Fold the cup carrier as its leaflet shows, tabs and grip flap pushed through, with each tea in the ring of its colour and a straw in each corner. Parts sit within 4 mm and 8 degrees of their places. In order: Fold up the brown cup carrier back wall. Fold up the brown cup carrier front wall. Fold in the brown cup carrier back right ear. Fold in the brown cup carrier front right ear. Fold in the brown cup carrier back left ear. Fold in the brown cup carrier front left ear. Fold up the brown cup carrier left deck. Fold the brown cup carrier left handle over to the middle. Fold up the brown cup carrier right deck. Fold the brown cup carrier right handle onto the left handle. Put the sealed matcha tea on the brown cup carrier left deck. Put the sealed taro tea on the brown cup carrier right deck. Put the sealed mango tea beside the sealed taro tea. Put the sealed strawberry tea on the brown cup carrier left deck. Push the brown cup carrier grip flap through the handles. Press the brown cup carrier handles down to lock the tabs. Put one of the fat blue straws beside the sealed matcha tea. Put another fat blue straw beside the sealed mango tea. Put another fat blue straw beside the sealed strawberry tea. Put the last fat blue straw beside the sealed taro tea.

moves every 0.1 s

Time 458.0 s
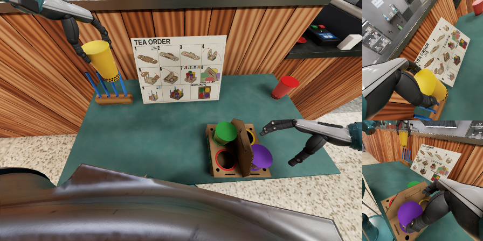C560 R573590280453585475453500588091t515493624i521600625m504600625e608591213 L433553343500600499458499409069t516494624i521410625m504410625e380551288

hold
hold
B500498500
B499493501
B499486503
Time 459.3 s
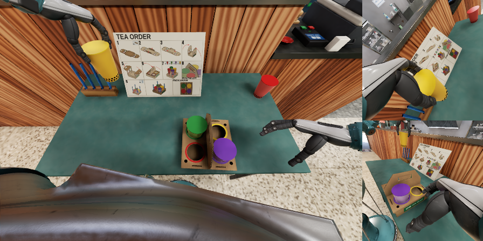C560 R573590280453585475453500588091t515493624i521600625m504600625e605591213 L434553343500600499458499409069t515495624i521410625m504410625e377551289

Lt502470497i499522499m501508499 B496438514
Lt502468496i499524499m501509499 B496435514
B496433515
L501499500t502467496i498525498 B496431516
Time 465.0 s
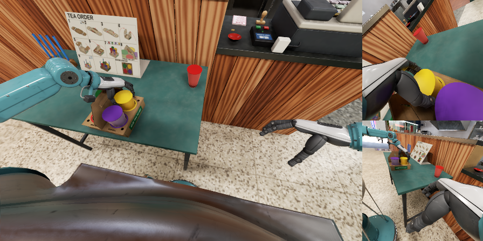C560 R572590280453585475453500588091t515493624i521600625m504600625e608591213 L432608343500600501433500426069t515494624i521410625m504410625e371558269

Lt500493500i500506500m500502500
Lt500501500i500499500m500499500
Lt500501500m500499500
Lt500502500i500499500m500498500
Lt500502500i500499500m500498500
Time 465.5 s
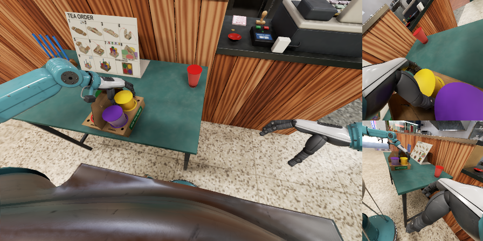C560 R572590280453585475453500588091t515493624i521600625m504600625e608591213 L432608343500600500433500426073t515496624i522408625m504408625e371558269

Lt500507500i500495500m500495500
Lt500510500i500491500m500491500
Lt500508500i499492500m500494500
Lt500503500i499498500m500498500
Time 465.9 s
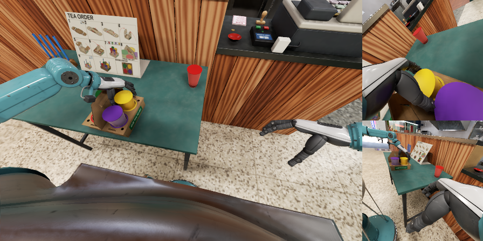C560 R572590280453585475453500588091t515493624i521600625m504600625e608591213 L432608343499600500433500426092t515506624i521399625m504400625e371558269

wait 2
Li500501500
hold
L500497500
L500487500500501499500
L501476501500500499500
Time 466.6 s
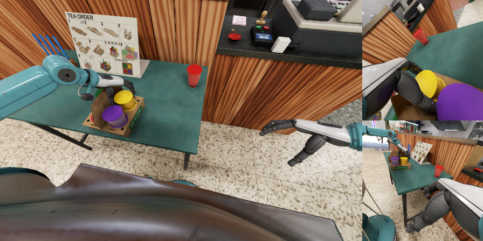C560 R572590280453585475453500588091t515493624i521600625m504600625e608591213 L432605343500600500432500426090t515506624i521401625m504400625e371557269

L506470504500498499500
L512470508499495498500
L524476516498491495500
L535483523498487492500
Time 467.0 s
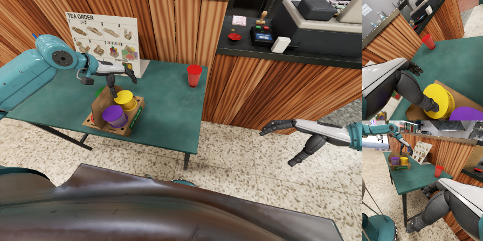C560 R572590280453585475453500588091t515493624i521600625m504600625e608591213 L440594348506600499440502420090t515506624i521401625m504400625e374559275

L541486526498485491500
L541487526498484491500
L540487525499484491500
L540488525499485491500
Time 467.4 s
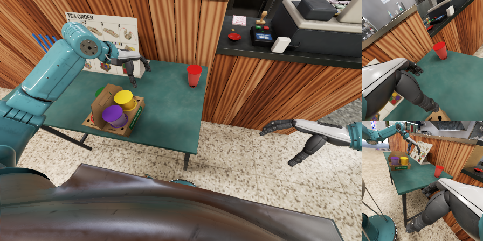C560 R572590280453585475453500588091t515493624i521600625m504600625e608591213 L458588359519598498461506408090t515506624i521401625m504400625e389569289

L540488525498485491500
L540488526498485491500
L540487525499484491500
L540488525499484491500
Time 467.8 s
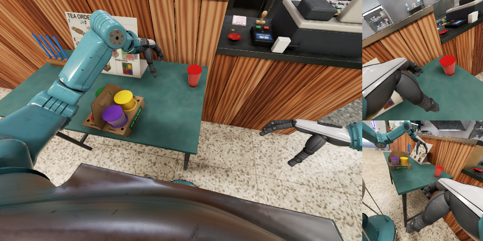C560 R572590280453585475453500588091t515493624i521600625m504600625e608591213 L476582370532595501484507402090t515506624i521401625m504400625e406573300

L540491525499485491500
L540495525499485492500
L540502525499484492500
L540511525498484491500
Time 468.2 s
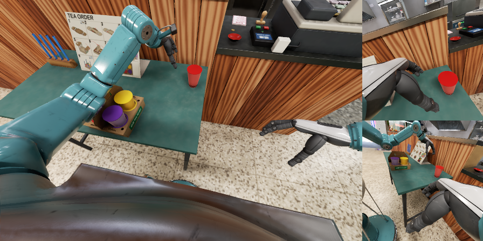C560 R572590280453585475453500588091t515493624i521600625m504600625e608591213 L493581381543590507507504400090t515506624i521401625m504400625e424573307

L538521524499486491500
L534529521499487493500
L527533516499489494500
L520530512500492495500
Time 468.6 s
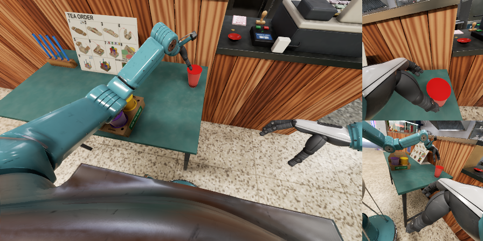C560 R572590280453585475453500588091t515493624i521600625m504600625e608591213 L507592389550585513525500403090t515506624i521401625m504400625e440575308

L511520507
hold
hold
hold
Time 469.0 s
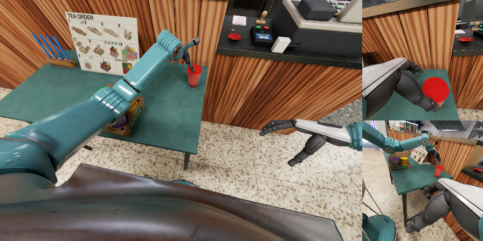C560 R572590280453585475453500588091t515493624i521600625m504600625e608591213 L509596390551585514526500404090t515506624i521401625m504400625e443576307

L499501500500499500500
hold
L500500500
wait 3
L500500501
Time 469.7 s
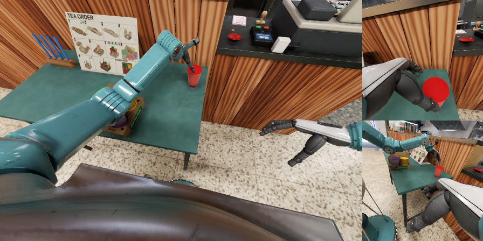C560 R572590280453585475453500588091t515493624i521600625m504600625e608591213 L509596390551585515527500404090t515506624i521401625m504400625e443576307

hold
hold
hold
L505508502t500505499i500495500m500495500
L509515504t500506499i500494499m500493500
